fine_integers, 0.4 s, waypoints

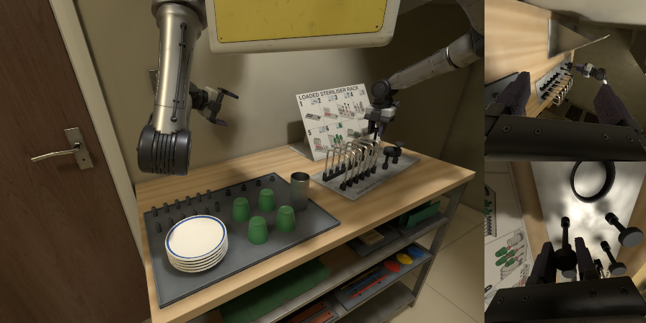R 496 -313 121, 0 0 -100, -59 -81 0, 30. L 277 248 266, 65 -61 -45, 24 -39 89, 94. Base. Camera -529 -30 474, 86 25 -45, 25 -97 -6
49648,-31270,12061,29857,-9739,-42,2960,27677,24824,26593,19598,7160,5854,9400,0,0,0

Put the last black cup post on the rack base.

49635,-31287,11847,29920,-9692,-17,2663,27679,24825,26624,19652,7170,5846,9400,-34,53,1
